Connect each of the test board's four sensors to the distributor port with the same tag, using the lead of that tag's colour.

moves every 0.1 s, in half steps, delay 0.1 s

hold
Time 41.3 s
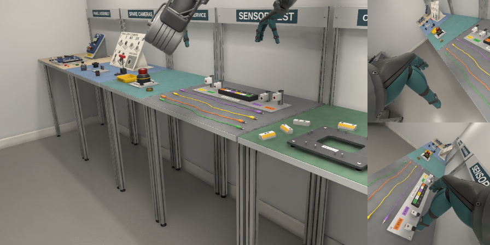C520 R589560664500600499443501582096t515488623i521606624m504606625r487607622e664443646 L491553623501600500557499418096t515512623i521394624m504394625r487393622e482532518

Re490492503
Re476482505
Re466474506
hold
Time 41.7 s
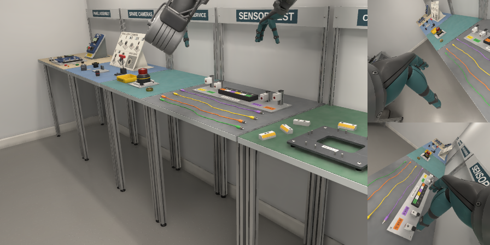C520 R589560664500600499443500582096t515488623i521606624m504606625r487607622e662442647 L491553623501600500557499418096t515512623i521394624m504394625r487393622e482532518

hold
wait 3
Ri499500500m500496500
Ri497500500m500476497r500484501
Ri496500500m501450480r500456492
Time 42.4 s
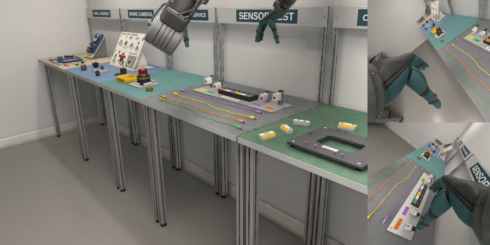C520 R589560664500600499443501582096t515488623i520606624m504603625r487606622e659440647 L491553623501600500557499418096t515512623i521394624m504394625r487393622e482532518

Ri496500500m502447456r502439465
Ri497500500m502468458r503455448
Rm501489476
Rr501497482
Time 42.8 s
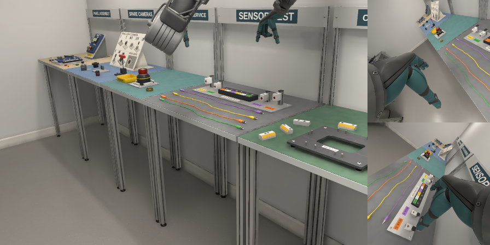C520 R589560664500600499443501582073t515488623i516605624m506546585r489542587e659440647 L491553623501600500557499418096t515512623i521394624m504394625r487393622e482532518

Rm500499495r500500494
Rr500501496
Li499500500m500504500
Li498500500m500524497r500516501
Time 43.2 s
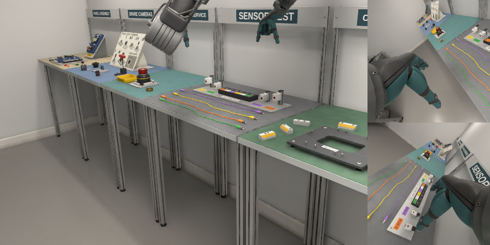C520 R589560664500600499443501582071t515488623i515604624m506543575r490540568e659440647 L491553623501600500557499418096t515512623i521394624m504394625r487393622e482532518

Li496500500m501550480r500543492
Li495500500m502553456r502561465
Lm502532458r503546448
Lm501510476
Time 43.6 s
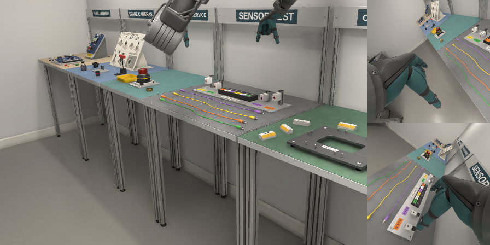C520 R589560664500600499443501582071t515488623i515604624m506543575r490540566e659440647 L491553623501600500557499418077t515512623i517394624m505446602r488441610e482532518

Lm500502493r501503482
Lm500501495r500500494
Lr500499496
B504500503
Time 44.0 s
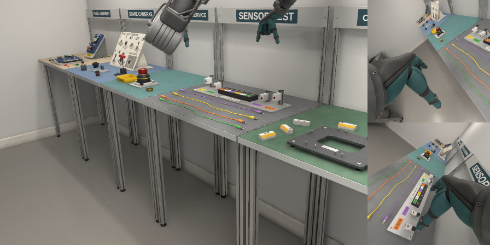C520 R589560664500600499443501582071t515488623i515604624m506543575r490540566e659440647 L491553623501600500557499418071t515512623i515396624m506456577r490461569e482532518

B513500509
B525500517
B536500525
B545499532
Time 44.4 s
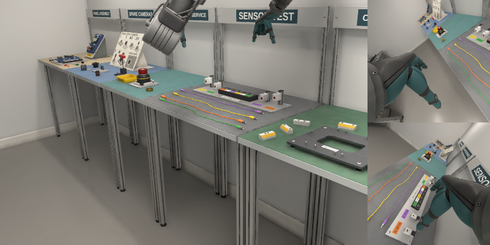C520 R583560668500600499441501581071t515488623i515604624m506543575r490540566e653440653 L486553624501600500559499420071t515512623i515396624m506456574r490460566e479532520

B553497538
B560496543
B565494546
B567491547
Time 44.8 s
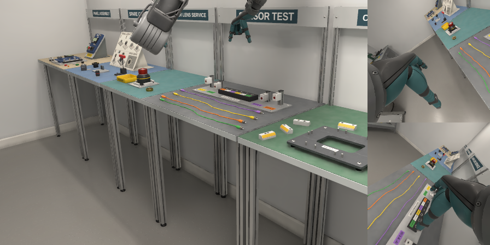C520 R557560685500600499433501574071t515488623i515604624m506543575r490540566e628440678 L464553632501600500568499426071t515512623i515396624m506456574r490460566e469532527

B567489547
B565487547
B561485545
B555485541
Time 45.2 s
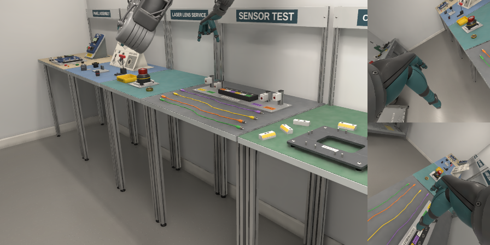C520 R522560705500600499423501564071t515488623i515604624m506543575r490540566e593440708 L437553640501600500577500437071t515512623i515396624m506456574r490460566e457532536

B548485535
B539486529
B529489523
B519493515
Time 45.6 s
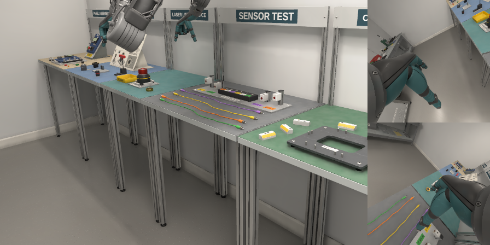C520 R495560720500600499417501555071t515488623i515604624m506543575r490540566e566440730 L419553645501600500584500445071t515512623i515396624m506456574r490460566e449532544

B509496507
hold
hold
hold
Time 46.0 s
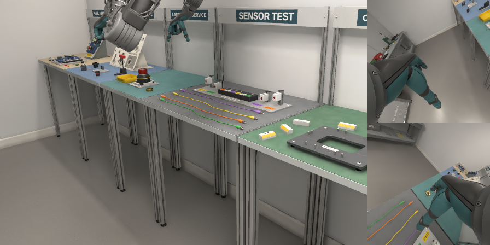C520 R489560723500600499415501553071t515488623i515604624m506543575r490540566e559440735 L415553646501600500585499448071t515512623i515396624m506456574r490460566e448532547

hold
hold
hold
R503486503499490502500t500509501i500491501 Lt500491501i500509501
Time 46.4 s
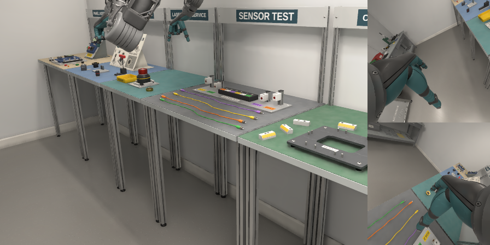C520 R489560723500600499415501553071t515488623i515604624m506543575r490540566e559440735 L415553646501600500585499448071t515512623i515396624m506456574r490460566e448532546

R506470505495476506500t500512501i500488501 Lt500488501i500512501
R504458501493464512500t500514501i500489500 Lt500486501i500510500
R502458493491456519500t500512500i500494498 Lt500487500i500505498
R501466481491452526500t500513500i500492499 Lt500487500i500508499
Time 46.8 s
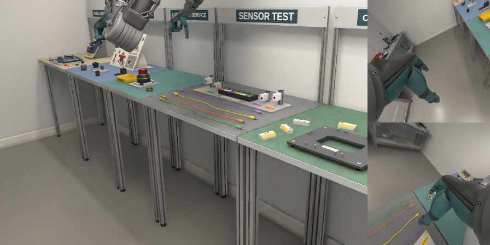C520 R489555723496600496408498539052t515500624i515591626m506543575r490540566e568437734 L415553646501600500585499448052t515500624i515409626m506456574r490460566e448532546

R497478470491454528500t500512500i500488500 Lt500488500i500512500
R494490456492456529500t500511500i500487500 Lt500489500i500513500
R489498449494456531500t500510500i500488500 Lt500490500i500512500
R488506443496458530500t500509500i500490500 Lt500491500i500511500
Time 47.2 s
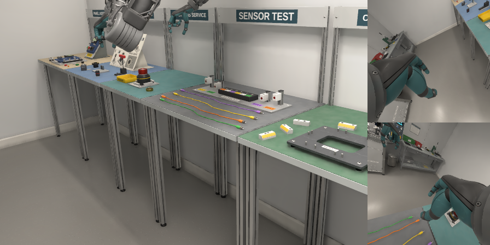C520 R488549717479597486402480508031t515515624i515578625m506543575r490540566e590449732 L415553646501600500585499448031t515485624i515422625m506456574r490460566e448532546

R486512437496460528500t500508500i500496500 Lt500493500i500505500
R483516428496460528500t500502500i500496500 Lt500498500i500504500
R483518420496458528500t500499500i500499500
R485524411498456528500t501509498i501489498m500500499r500500498 Lt501492498i501511498m500500499r500500499
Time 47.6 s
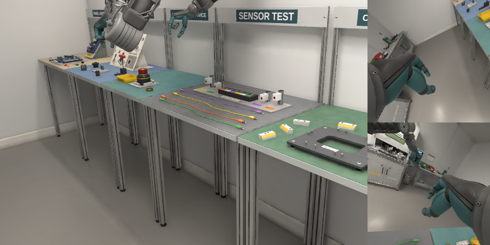C520 R485550703464590475411459480017t515524625i516570625m506543574r490540566e598471730 L415553646501600500585499448017t515476625i515431625m506457574r490460566e448532546

R486528402498454528500t500501500i499499500m500501500r500500499 Lt500499500i500501500m501500500r500500499
R488532393498454528500t501512497i501490497m500500498r500500499 Lt501491498i501508498m500500499r500500499
R491534388500452527500t499498501i499504501m500500501r500500501 Lt499502501i499495501m500500501r500500501
R497534382499452525500m500500501 Lr500500501
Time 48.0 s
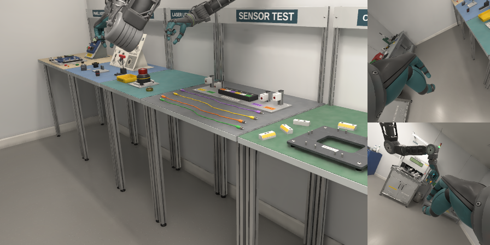C520 R481556682457581460433442454010t516529624i516564624m506544574r490540565e594491728 L415553646501600500585499448010t516472624i516437625m507457574r490460565e448532546

R500534379498450523500
R507534379500450523500 Lt500502500
R511534380502450522500t500499500
R518534382502450522500e444570464
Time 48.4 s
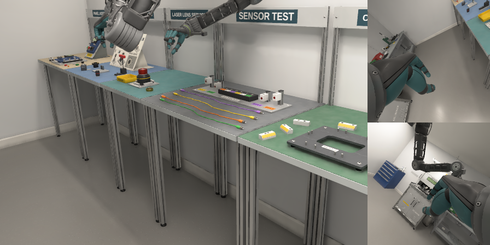C520 R481563656460573444465432436014t515527625i515567626m506544574r490540566e584510723 L415553646501600500585499448014t515474625i515432626m506456575r490460566e448532547

R523536385502450520500
R528536390504448520500
R535534396504448520500
R541532403503448518500
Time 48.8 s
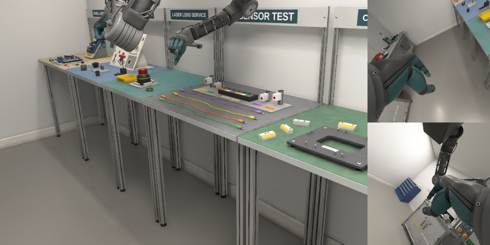C520 R487570631472569433502431428014t515526625i515567626m506544575r490540566e572523715 L415553646501600500585499448015t515474624i515432626m506456575r490460566e448532547

R545532410503448518500
R550534421505448517500
R555534432505448517500
R560532447503448516500
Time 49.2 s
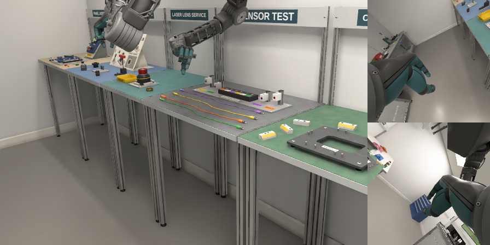C520 R497577612489568427538435434014t515526625i515567626m506544575r490540566e559531708 L415553646501600500585499448015t515474624i515432626m506456575r490460566e448532547

R566532462501448516500
R574532481496448516500
R580532496492448517500
R584532515489450518500
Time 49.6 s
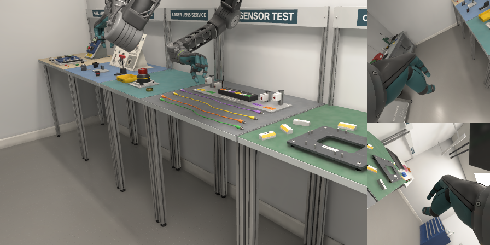C520 R512584603509567427568442455014t515526625i515567626m506544575r490540566e550534702 L415553646501600500585499448015t515474624i515432626m506456575r490460566e448532546

R589532533485452519500
R592536544481454522500
R593538548478456525500
R591544547479456527500
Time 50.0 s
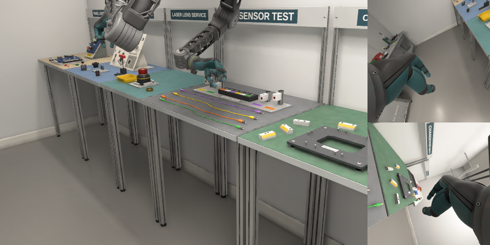C520 R531591608525562425586451488014t515526625i515567626m506544575r490540566e550534702 L415553646501600500585499448015t515474624i515432626m506456575r490460566e448532546

R586548546479456529500
R579554542482458530500
R572556542484458530500
R566558541484456530500
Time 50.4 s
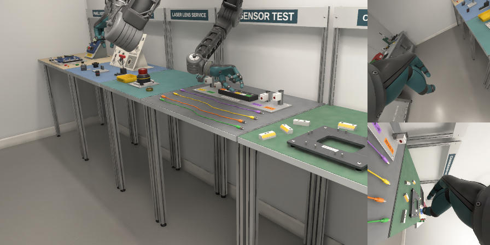C520 R550602618535557426593471523014t515526625i515567626m506544575r490540566e554533705 L415553646501600500585499448015t515474624i515432626m506456575r490460566e448532546

R559560539486458529500
R547568534489462526500
R535578527492470521500
R517584514495482512500
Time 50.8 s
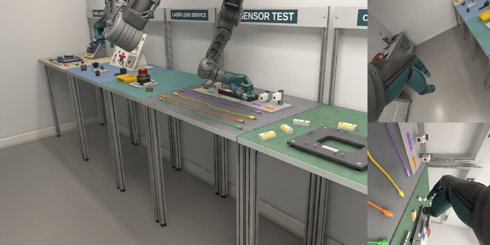C520 R563615627545557432586494552014t515526625i515567626m506544575r490540566e555533705 L415553646501600500585499448015t515474624i515432626m506456575r490460566e448532546

R506580507
R500558500
R500532500
R498512501
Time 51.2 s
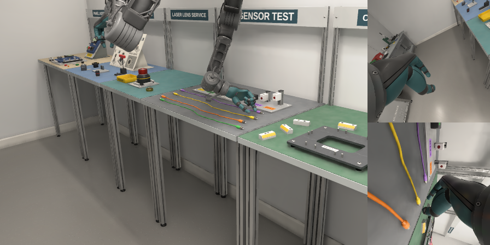C520 R565631628547558434581500558014t515526625i515567626m506544575r490540566e553537697 L415553646501600500585499448015t515474624i515432626m506456575r490460566e448532546

R498504501
hold
hold
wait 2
R503510503
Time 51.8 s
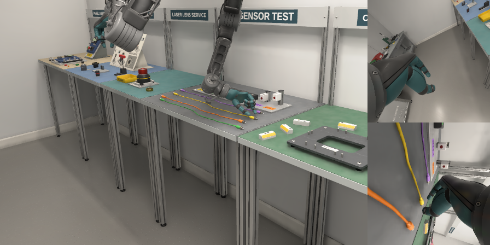C520 R565633629547558434581500558014t515526625i515567626m506544575r490540566e553538696 L415553646501600500585499448015t515474624i515432626m506456575r490460566e448532546

R504520505
R503522503
R502516499
R500510500
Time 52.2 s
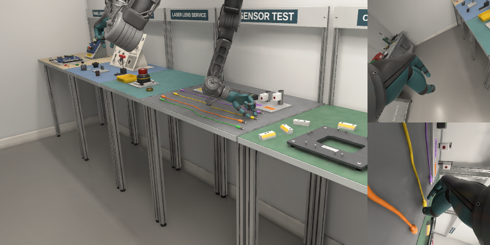C520 R566636629547558434581500558014t515526625i515567626m506544575r490540566e552539694 L415553646501600500585499448015t515474624i515432626m506456575r490460566e448532546

hold
hold
hold
Rt500506500i500495500
R501502502
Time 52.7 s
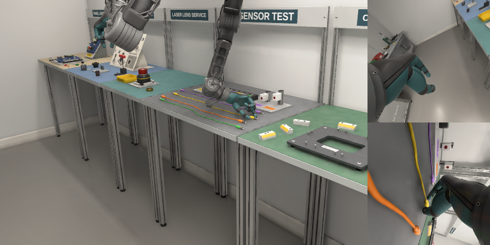C520 R566637629547558434581500558014t515526625i515567626m506544575r490540566e552539694 L415553646501600500585499448015t515474624i515432626m506456575r490460566e448532546

R501504502t500506500i500494500
Rt500505500i500494500
Rt501505500i501494500
Rt500505500i501492500
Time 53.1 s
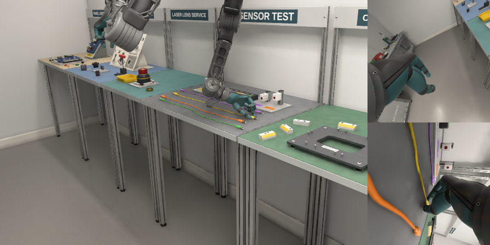C520 R566637630547558434581500558005t515533625i515562626m506544574r490540566e552539693 L415553646501600500585499448015t515474624i515432626m506456575r490460566e448532546

R498504499501500502500t500505500i501491499
Rt500501500
Rt501509496i502486495m500500499r500500499
Rt502518493i504478491m500500497r500500497
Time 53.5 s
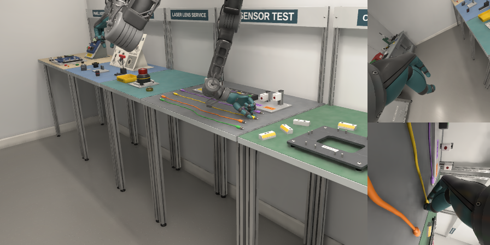C520 R566637630547558434581500558001t515536625i515560627m506544574r490540566e552539694 L415553646501600500585499448015t515474624i515432626m506456575r490460566e448532546

R497504497t503523490i505472488
Rm500500497r500500497
Rm500500497r500500497
Rt502520492m500500497r500500497
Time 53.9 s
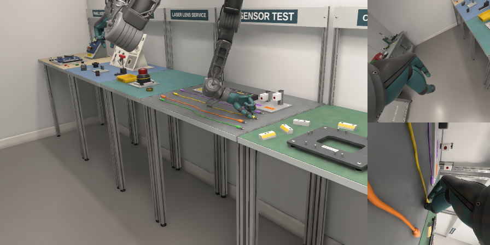C520 R566637630548558434581499558000t515539624i516560627m506544571r490541563e552539694 L415553646501600500585499448015t515474624i515432626m506456575r490460566e448532546

Rm500500497r500500497
hold
R497500497m500500497r500501497 L497502497
R497478497 L490516480493504504500
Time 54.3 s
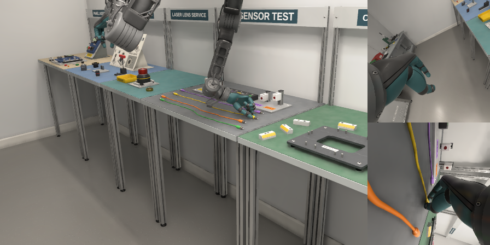C520 R566637630548558434581499558000t515539624i516560627m506544568r490541559e552539694 L415553646501600500585499448015t515474624i515432626m506456575r490460566e448532546

R498448499501502502500t503520492m500500497 L481534457486508508500
R502420508508504506500t502515495i502480492m500500497r500501499 L472558431479512514500
R503408518516508512500t503517494i503478491 L464576412474514518500
R505414538526514517500t503520492i504476490m500501498r500501499 L459584402473516520500
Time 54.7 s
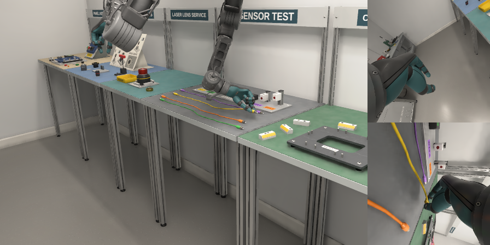C520 R566627630545561435582500557000t515537624i516558627m506544564r490542557e555535701 L411560638495599492582500443015t515474624i515432626m506456575r490460566e448531539

R507428558535520521500t503523491i505475489 L457584402473516522500
R507450575540522522500 L459584402471516523500
R507468581540520522500 L459584402472516525500e505474438
R504484586541520519500 L458586400474516524500e506474442
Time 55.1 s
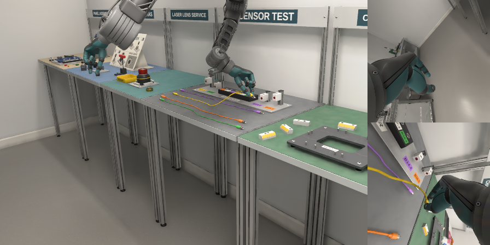C520 R566613642527581448589500546000t515537624i516558626m506545562r490543556e565522717 L401577616477594473575500434015t515474624i515432626m506456575r490460566e449526523

R507494588543520519500t504519493i504478491 L458586400476516526500e511478451
R508498591544520516500t503513496i503485495 L461586401476518526500
R506498592544522514500t503511496i502487495 L461584401477518528500
R504498593546522514500t502511496 L460586399477516528500
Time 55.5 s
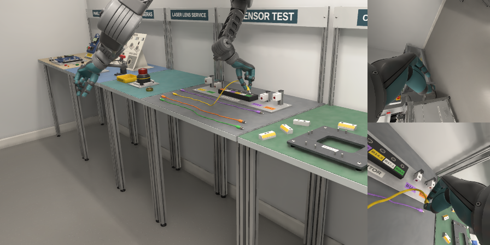C520 R567611661509596473594500533000t515537625i517558627m506545562r490543556e574512724 L392595595457581461567500425015t515474624i515432626m506456575r490460566e451522513

R503500591546520514500 L461584403479516527500
R505500588545520510500i502488496 L468570420482514524500
R503500589546520508500 L476552438487510518500
R502502587548520507500 L483532463493506512500
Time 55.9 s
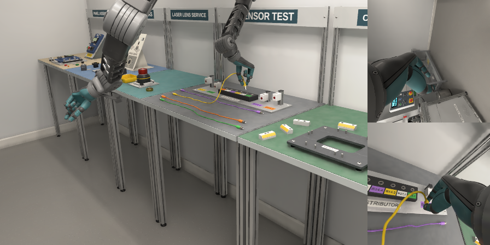C520 R567611682499600505598500518001t516536624i516557626m506545562r490543556e580505727 L383611574438564456558500418015t515474624i515432626m506456575r490460566e455523510

R501506583547520505500 L492518479
R502510579547520503500 L496506493499502502500
R500516571546520501500
R498520551542518500500
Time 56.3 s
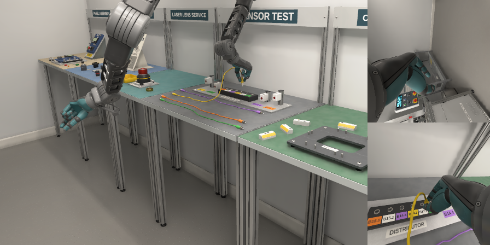C520 R568612701499592539600500503001t516536624i516558626m506545562r490543556e580506727 L381616569433559456555500416015t515474624i515432626m506456575r490460566e457524510

R499524532533514499500 L500500500
R498526515518508499500
R500524506506504500500
R501516502t501512497i502487496
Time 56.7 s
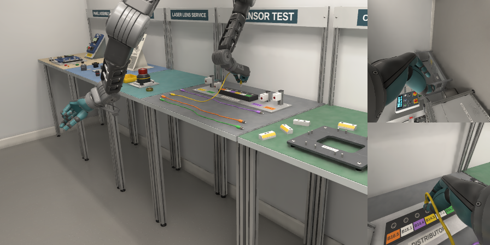C520 R568616710504581559600500493001t516536624i516558626m506545562r490543556e576512723 L381616569432559456555500416015t515474624i515432626m506456575r490460566e457524510

R500508500500500500500
R499502498
hold
Ri502486495
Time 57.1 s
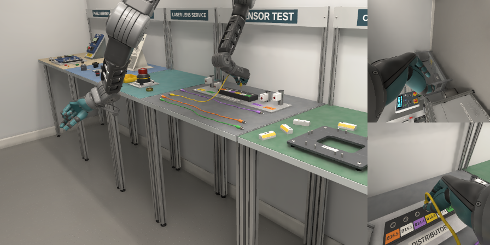C520 R568619710504580560600501492001t515536625i516558626m506545562r490543556e575514723 L381616569432559456555500416015t515474624i515432626m506456575r490460566e457524510

hold
hold
R503504503494500502500
R507508504490500503500
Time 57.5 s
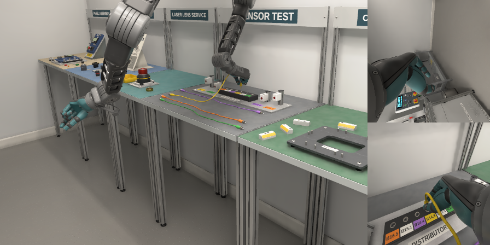C520 R568619710504580560600500492001t515536625i517557626m506545562r490543556e575514723 L381616569432559456555500416015t515474624i515432626m506456575r490460566e456524510

R507508504490500503500
R504508501
R500510500
R500512500
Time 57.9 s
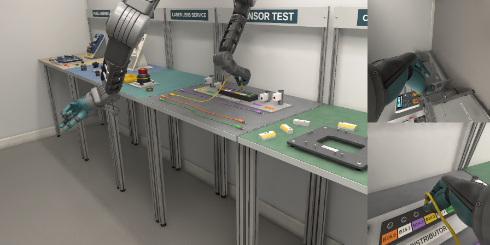C520 R569620711503584555600502492001t515536625i517557626m506545562r490543556e577512723 L381616569432559456555500416015t515474624i515432626m506456575r490460566e456524510

R500512500
R500510500
R499510498
hold
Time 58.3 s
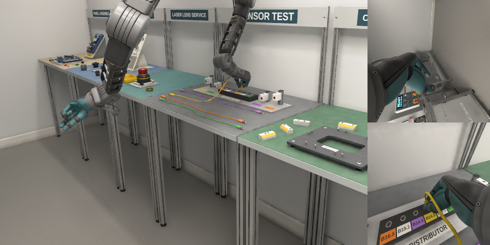C520 R569623711503584555600502492001t516536625i517557626m506545562r490543556e576514722 L381616569432559456555500416015t515474624i515432626m506456575r490460566e456524510

Rt501515495i502484494
R500504500498500501500t500518494i502482493
Rt501520493i503480492
Rt501522492i504478491
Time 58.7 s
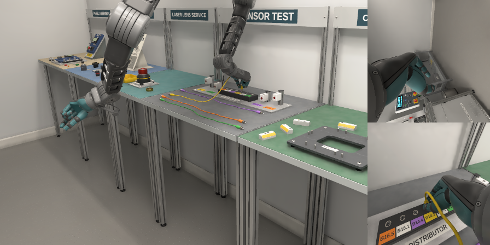C520 R569623711503584555600502492000t516536625i516557626m506545562r490543556e576514722 L381616569432559456555500416015t515474624i515432626m506456575r490460566e456524511

Rt502524490i503475489
Rt502525490i501474488
hold
hold
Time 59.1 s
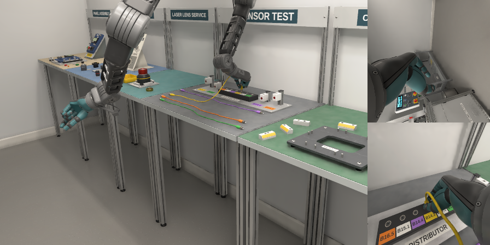C520 R569623711503584555600502492000t515536625i516557626m506545562r490543556e576514722 L381616569432559456555500416015t515474624i515432626m506456575r490460566e456524511

hold
R499506498t503528488i504471486
R498510499t504532484i505467482
R498514499t504533484i506466482
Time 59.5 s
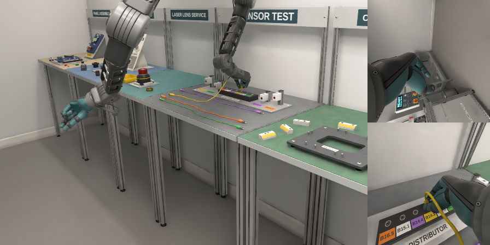C520 R569624711503584555600502492000t515536625i517557626m506545562r490543556e576514722 L381616569432559456555500416015t515474624i515432626m506456575r490460566e457524510

R497516497
R497516497
R495514497
hold
